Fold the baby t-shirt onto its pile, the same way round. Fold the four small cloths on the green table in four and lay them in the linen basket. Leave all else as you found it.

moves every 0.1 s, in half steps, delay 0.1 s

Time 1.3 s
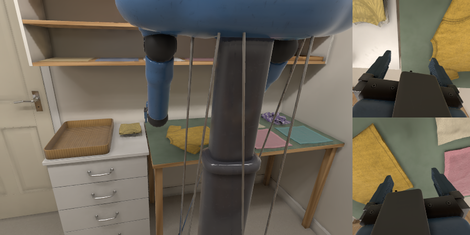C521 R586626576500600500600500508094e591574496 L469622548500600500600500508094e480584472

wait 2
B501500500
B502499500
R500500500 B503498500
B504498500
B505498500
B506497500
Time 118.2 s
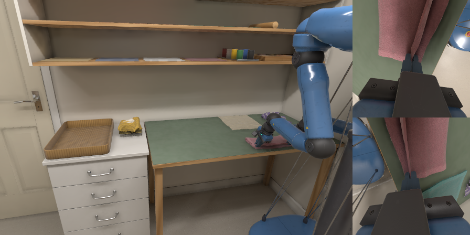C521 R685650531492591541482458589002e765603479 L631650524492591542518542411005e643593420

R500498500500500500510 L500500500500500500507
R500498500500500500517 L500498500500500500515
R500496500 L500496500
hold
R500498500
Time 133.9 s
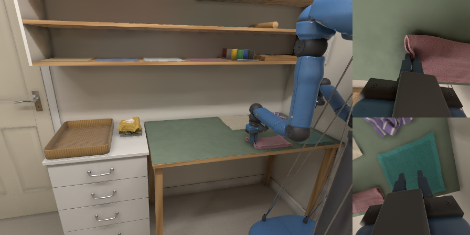C521 R735614579494596527600505503030e744592491 L628652534508600502598492519008e641591455

R500484502e500482500 Le500482498
R500492502e500492500 L506510499
hold
hold
hold
L510500499500500500500
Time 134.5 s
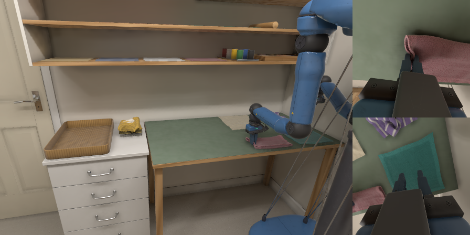C521 R735612579494596527600505503030e744590491 L628652534508600502598492519008e641589455

L512490500500500502500
L512482502499500504500
L514476502499500506500
L517472504501500508500
L517472504501500508500
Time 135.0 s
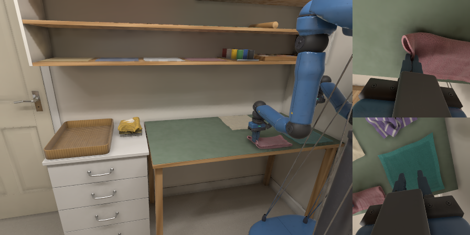C521 R735612579494596527600505503030e744590491 L631647534503600502598496519006e641589454

L517472504499500506500
L521472505499500506500
L525472507499500508500
L527472506499500508500
L529474506499500508500
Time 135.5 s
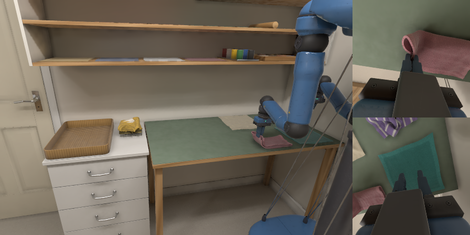C521 R735612579494596527600505503030e744590491 L638639535495600501598505519006e638589455

L529478506499498508500
L519486503
L506494501500500500500
hold
hold
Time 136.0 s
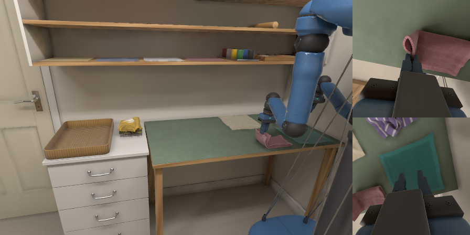C521 R735612579494596527600505503030e744590491 L642635536491600501598508520006e638589457

hold
hold
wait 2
L517492504501500504500
L533484507499500508500
L540482509499500510500
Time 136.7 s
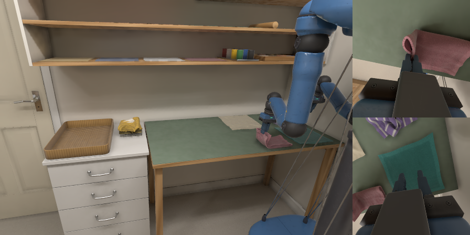C521 R735612579495596527600505503030e744590491 L646634537488599501597511520006e638590459

R502500500 L540484509499500508500
L542488508499500508500
L542492508499500510500
L542496508499500510500
L542500510499500508500
